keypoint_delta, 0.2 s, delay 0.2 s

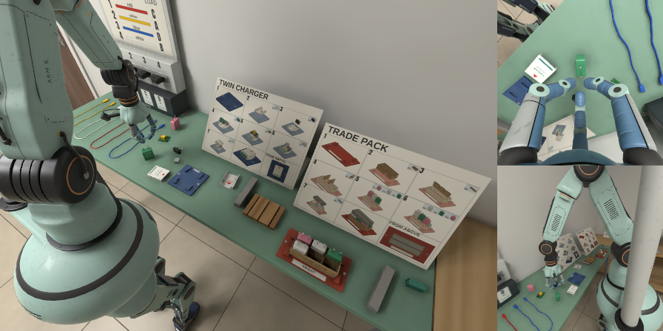R -383 587 680, 0 100 -1, 10 1 99, 16, tips 0 -16 147, 13 8 147, -14 8 147. Base. Camera 1537, 2 73 68, 100 -2 0

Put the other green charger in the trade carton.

R501507500500501496500501505i500500500m499500500 B500500500
